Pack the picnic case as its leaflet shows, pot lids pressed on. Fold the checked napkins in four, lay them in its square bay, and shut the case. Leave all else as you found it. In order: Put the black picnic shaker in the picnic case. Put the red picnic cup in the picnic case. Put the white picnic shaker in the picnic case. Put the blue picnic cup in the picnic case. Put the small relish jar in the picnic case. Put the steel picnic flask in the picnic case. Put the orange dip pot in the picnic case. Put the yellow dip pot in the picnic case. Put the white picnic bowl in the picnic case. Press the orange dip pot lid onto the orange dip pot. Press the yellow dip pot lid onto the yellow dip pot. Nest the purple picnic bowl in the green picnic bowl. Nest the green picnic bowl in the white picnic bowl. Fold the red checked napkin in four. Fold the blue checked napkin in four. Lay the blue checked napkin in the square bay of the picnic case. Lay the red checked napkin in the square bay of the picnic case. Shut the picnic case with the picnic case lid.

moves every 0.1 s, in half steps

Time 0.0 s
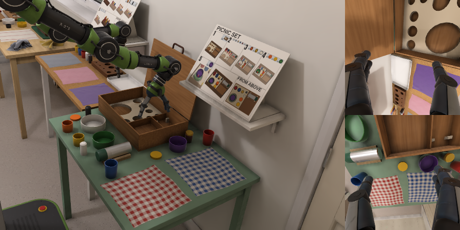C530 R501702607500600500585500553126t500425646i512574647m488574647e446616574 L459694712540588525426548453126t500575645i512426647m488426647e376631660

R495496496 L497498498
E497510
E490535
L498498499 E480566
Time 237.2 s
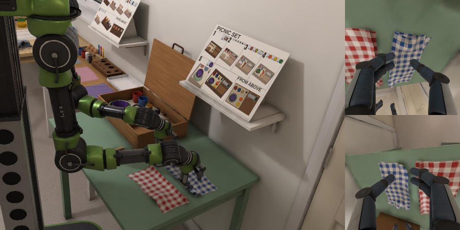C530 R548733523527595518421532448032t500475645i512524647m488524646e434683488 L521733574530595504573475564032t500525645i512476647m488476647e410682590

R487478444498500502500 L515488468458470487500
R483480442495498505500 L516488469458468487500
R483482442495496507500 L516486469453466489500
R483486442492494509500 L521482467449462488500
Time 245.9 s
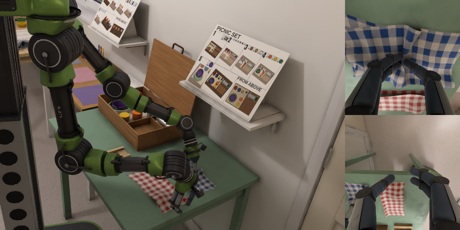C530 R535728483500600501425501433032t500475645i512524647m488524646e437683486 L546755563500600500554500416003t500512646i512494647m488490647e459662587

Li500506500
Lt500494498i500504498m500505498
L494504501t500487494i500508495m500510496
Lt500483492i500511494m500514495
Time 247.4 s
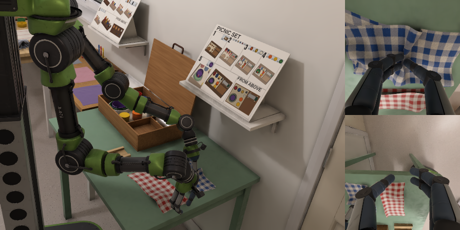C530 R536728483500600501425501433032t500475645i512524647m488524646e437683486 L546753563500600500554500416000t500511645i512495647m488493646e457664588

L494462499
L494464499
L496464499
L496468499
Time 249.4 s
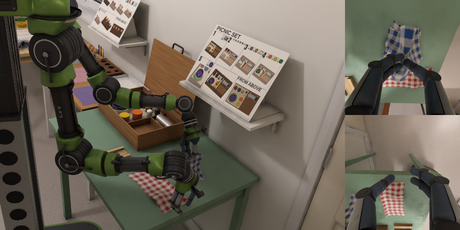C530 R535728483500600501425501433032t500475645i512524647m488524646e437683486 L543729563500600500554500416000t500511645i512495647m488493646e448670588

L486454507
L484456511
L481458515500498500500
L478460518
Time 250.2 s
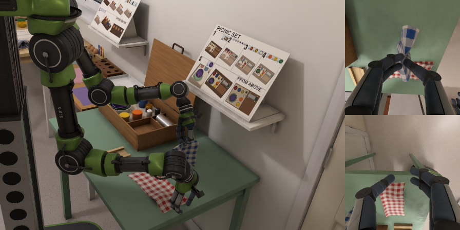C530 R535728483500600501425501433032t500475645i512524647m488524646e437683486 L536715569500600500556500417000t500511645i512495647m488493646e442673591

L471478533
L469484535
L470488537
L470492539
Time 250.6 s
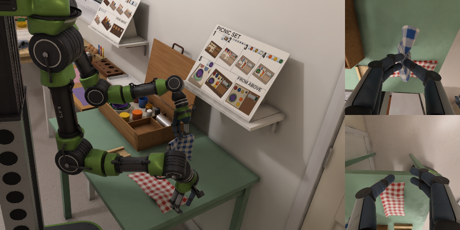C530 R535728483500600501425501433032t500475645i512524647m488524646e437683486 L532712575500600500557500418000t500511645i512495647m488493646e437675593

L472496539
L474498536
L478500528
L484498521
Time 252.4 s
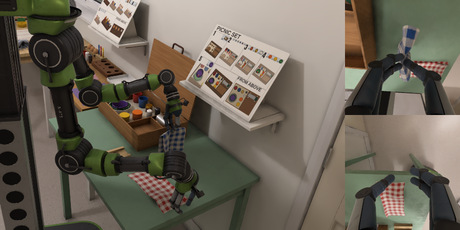C530 R535728483500600501425501433032t500475645i512524647m488524646e437683486 L522712589500600500558500418000t500511645i512495647m488493646e429678596

L467498544
L467498542
L467500542
L469500543
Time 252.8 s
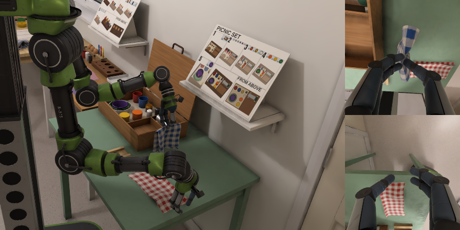C530 R535728483500600501425501433032t500475645i512524647m488524646e437683486 L516712597500600500558500418000t500511645i512495647m488493646e425680598

L467500544
L467498544
L467498542
L467498542
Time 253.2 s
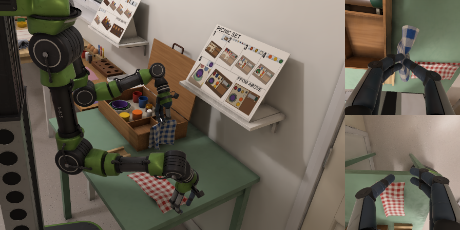C530 R535728483500600501425501433032t500475645i512524647m488524646e437683486 L511712605500600500558499418000t500511645i512495647m488493646e421681599

L467500542
L467500542
L467500542
L467504542
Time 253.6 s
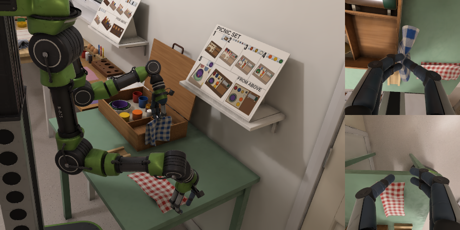C530 R535728483500600501425501433032t500475645i512524647m488524646e437683486 L506712612500600500558499418000t500511645i512495647m488493646e417681600

L467510542
L469514541
L470518539
L470522537
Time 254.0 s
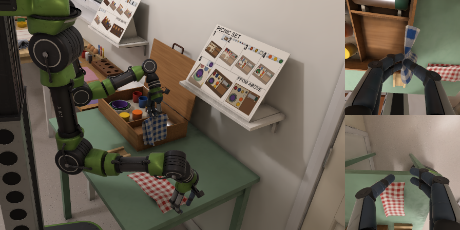C530 R535728483500600501425501433032t500475645i512524647m488524646e437683486 L501715620500600500558500418000t500511645i512495647m488493646e414682601

L471526535
L473530533
L475534532502500500500
L478536530
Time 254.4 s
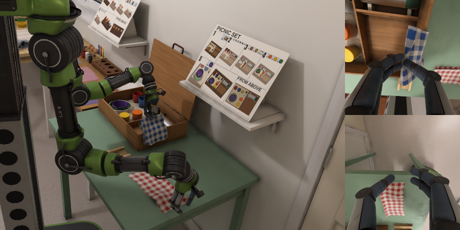C530 R535728483500600501425501433032t500475645i512524647m488524646e438683486 L496721627500600500558500418000t500511645i512495647m488493646e412682600

L480540527
L481542523
L484544519
L484546519
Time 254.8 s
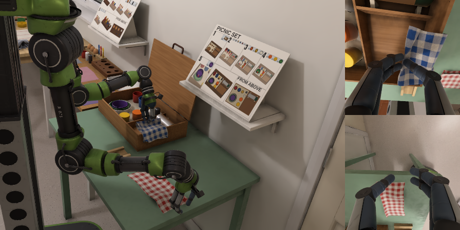C530 R535728483500600501425501433032t500475645i512524647m488524646e438683486 L493729631500600500558500418000t500511645i512495647m488493646e410682600

L484546519
L484546517
L484546517
L484546517
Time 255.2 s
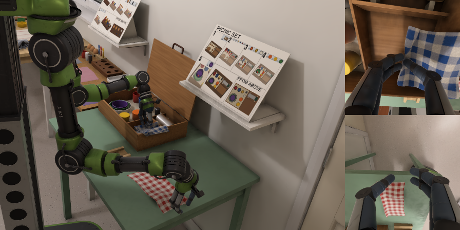C530 R535728483500600501425501433032t500475645i512524647m488524646e438683486 L491737634500600500558500418000t500511645i512495647m488493646e409682600

L484544519
L481542523
L478536528
L475528532
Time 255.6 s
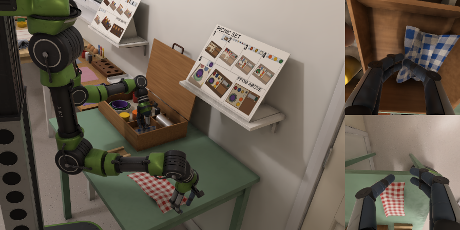C530 R535728483500600501425501433032t500475645i512524647m488524646e438683486 L487745639500600500558500418000t500511645i512495647m488493646e409682601

L475520532
L478514528
L484508521
L487506516
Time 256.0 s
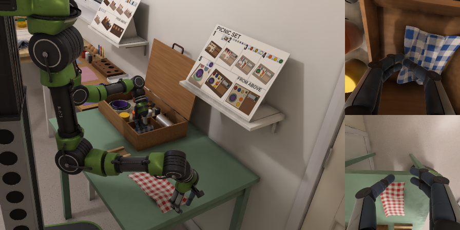C530 R535728483500600501425501433032t500475645i512524647m488524646e438683486 L484748644500600500558500418000t500511645i512495647m488493646e409682602

L492502509
hold
hold
hold
L501492496
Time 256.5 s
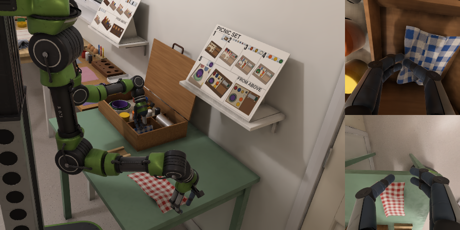C530 R535728483500600501425501433032t500475645i512524647m488524646e438683486 L483748645500600500558500418000t500511645i512495647m488493646e409682602

L504486493
L509478487
L512470482
L515464476
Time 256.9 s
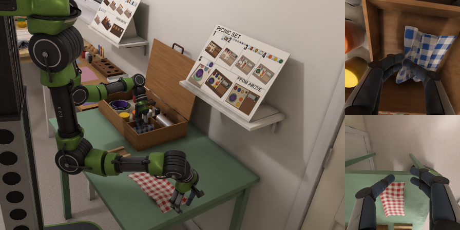C530 R535728483500600501425501433032t500475645i512524647m488524646e438683486 L485744642500600500558500418000t500511645i512495647m488493646e409682601

L517460475498502500500
L517458475
L517456477
L516454479
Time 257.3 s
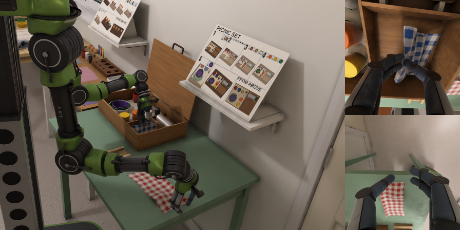C530 R535728483500600501425501433032t500475645i512524647m488524646e438683486 L488737638500600500557500418000t500511645i512495647m488493646e409682601

L514452480
L511450484
L509450485
L506448489
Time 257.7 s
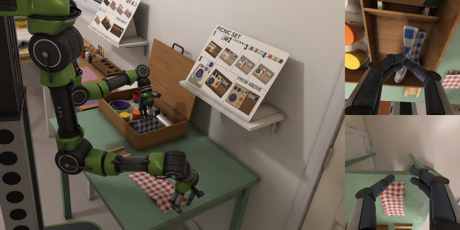C530 R535728483500600501425501433032t500475645i512524647m488524646e438683486 L491728635500600500557500418000t500511645i512495647m488493646e410682601

L504448491
L504448491
L507452487500500500500
L513458478
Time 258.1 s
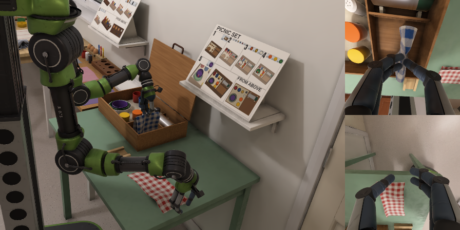C530 R535728483500600501425501433032t500475645i512524647m488524646e438683486 L492719633500600500557500418000t500511645i512495647m488493646e411682601

L518466471
L524480464
L526492460
L526500462
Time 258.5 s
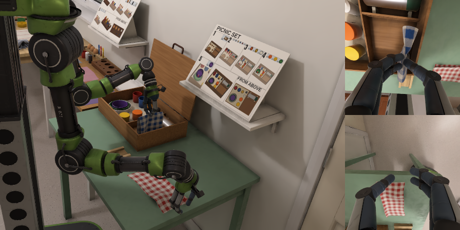C530 R535728483500600501425501433032t500475645i512524647m488524646e438683486 L496715627500600500557500418000t500511645i512495647m488493646e413682601

L520504469
L515504476
L509502484
hold
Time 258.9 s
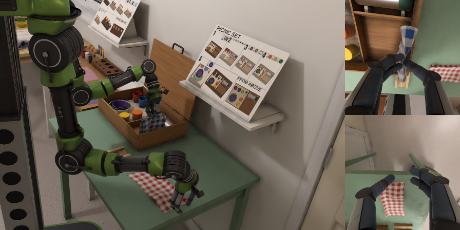C530 R535728483500600501425501433032t500475645i512524647m488524646e437683486 L499716622500600500557500418000t500511645i512495647m488493646e414682601

L501500496
hold
hold
hold
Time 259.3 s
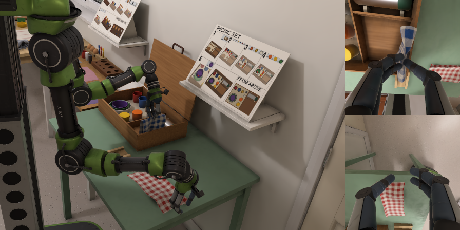C530 R535728483500600501425501433032t500475645i512524647m488524646e437683486 L500716622500600500557500418000t500511645i512495647m488493646e414682601

hold
hold
hold
hold
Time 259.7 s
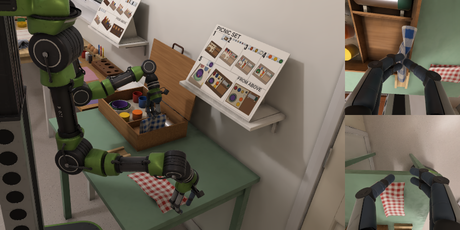C530 R535728483500600501425501433032t500475645i512524647m488524646e437683486 L500716622500600500557500418000t500511645i512495647m488493646e414682601

hold
hold
hold
L498498500
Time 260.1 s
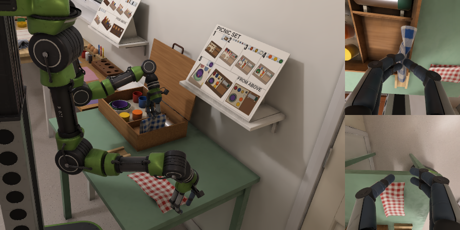C530 R535728483500600501425501433032t500475645i512524647m488524646e437683486 L500716622500600500557500418000t500511645i512495647m488493646e414682601

hold
hold
L498500500496500497500
L500502500493500495500
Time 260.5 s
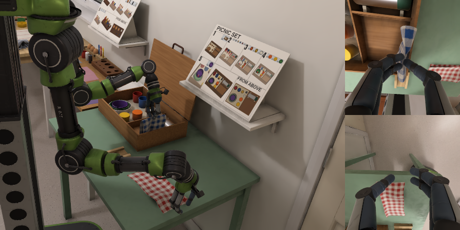C530 R535728483500600501425501433032t500475645i512524647m488524646e437683486 L500716622501600499557498418000t500511645i512495647m488493646e414682601

L500506502486500489500
L500508502482500486500
L502510502479500484500
L502510502475500483500
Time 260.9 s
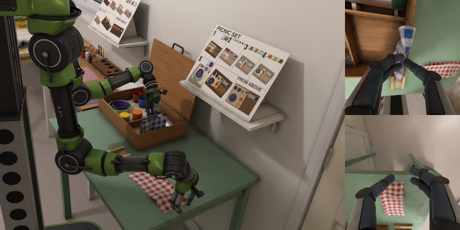C530 R535728483500600501425501433032t500475645i512524647m488524646e437683486 L500718622509599487556484419000t500511645i512495647m488493646e412682601

L501514504473500480500
L499518506475500481500
L494524511482500486500
L489526516489500492500
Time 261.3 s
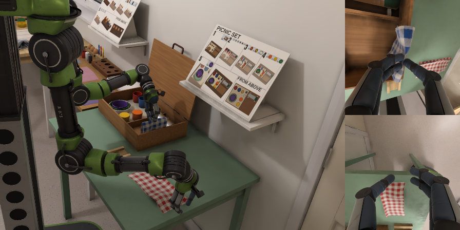C530 R535728483500600501425501433032t500475645i512524647m488524646e438683486 L501721623518595474554468422000t500511645i512495647m488493646e411682601

L484526519
L482526521500500500500
L479524524504500503500
L481522525505500503500
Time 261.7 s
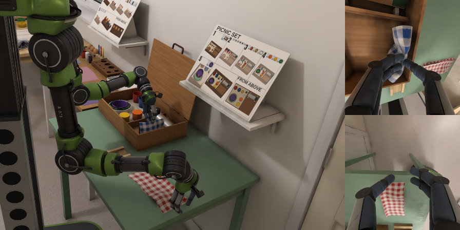C530 R535728483500600501425501433032t500475645i512524647m488524646e438683486 L498726626519594473554467422000t500511645i512495647m488493646e410682602

L481522525505500503500
L481524525505500505500
L481524525507500505500
L481524523509500506500
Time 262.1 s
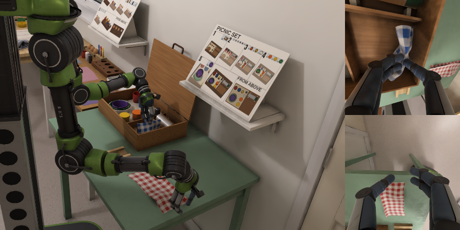C530 R535728483500600501425501433032t500475645i512524647m488524646e438683486 L494731632516596477555472421000t500511645i512495647m488493646e410682603

L481524523511500506500
L481524523511500506500
L481526523511500508500
L484526521509500508500
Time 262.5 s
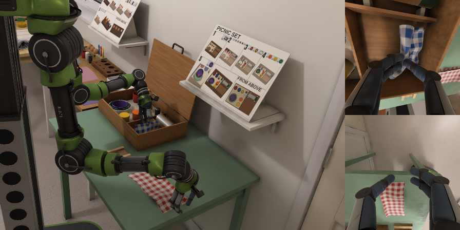C530 R535728483500600501425501433032t500475645i512524647m488524646e438683486 L491736636512598483556479420000t500511645i512495647m488493646e410682603

L484528521511500508500
L484528521511500506500
L484528519511500506500
L484528519511500508500
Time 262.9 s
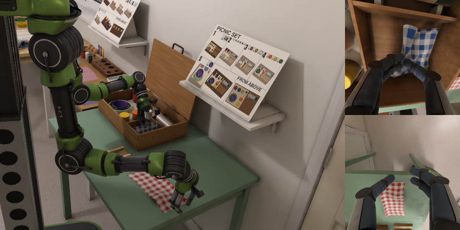C530 R535728483500600501425501433032t500475645i512524647m488524646e438683486 L489741640508599489556486419000t500511645i512495647m488493646e410682603

L484526519513500509500
L484526519513500509500
L486524518511500506500
L489520514511500506500
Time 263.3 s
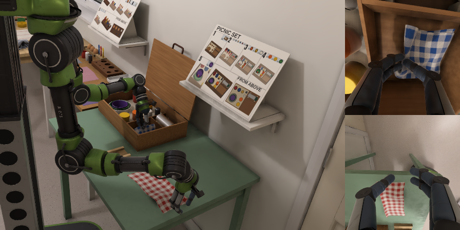C530 R535728483500600501425501433032t500475645i512524647m488524646e438683486 L486746644503600496557496418000t500511645i512495647m488493646e410682603

L492514511
L493510507505500503500
L495506505504500503500
hold
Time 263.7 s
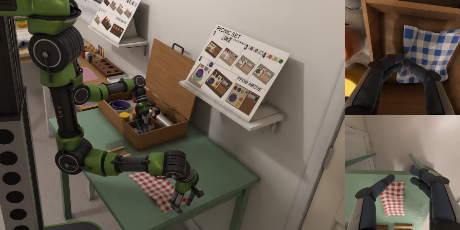C530 R535728483500600501425501433032t500475645i512524647m488524646e438683486 L485748645501600500557499418000t500510645i512495647m488493646e410682603

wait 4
Lt500487493i500510495m500508496
Lt500497497i500499498m500499499
Lt500508500i500488500m500489501
Lt500513501i500484500m500485501
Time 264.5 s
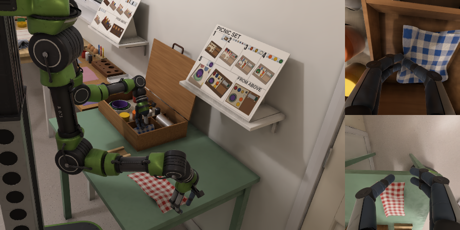C530 R535728483500600501425501433032t500475645i512524647m488524646e438683486 L485748645500600500557500418003t500511644i512492646m488490645e411682603

Lt500513502i500485501m500487501
Lt500507501i500492501
hold
Lm500499500
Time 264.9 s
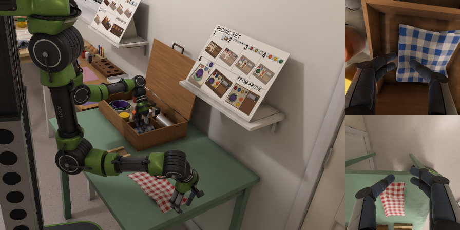C530 R535728483500600501425501433032t500475645i512524647m488524646e438683486 L485748645500600500557500418028t500523646i512478647m488478646e411682603

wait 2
L498488498
L498478498
L498468498
L498462498
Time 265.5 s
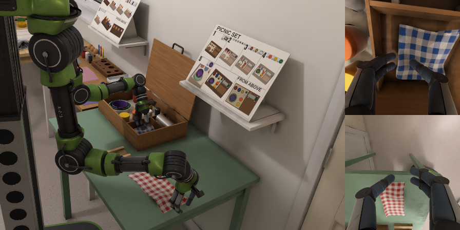C530 R535728483500600501425501433032t500475645i512524647m488524646e438683486 L485745645500600500557500418028t500523646i512478647m488478646e410682603

L498454498
L498446498
L499434496
L502424490
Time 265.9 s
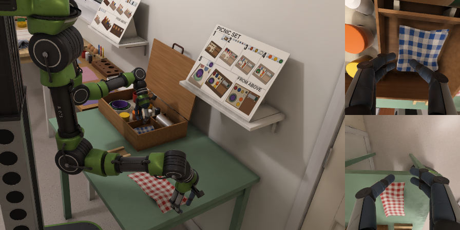C530 R535728483500600501425501433032t500475645i512524647m488524646e438683486 L485737645500600500557500418028t500523646i512478647m488478646e410682603

L507422467
L512426439500498500500
L518450410
L522472392
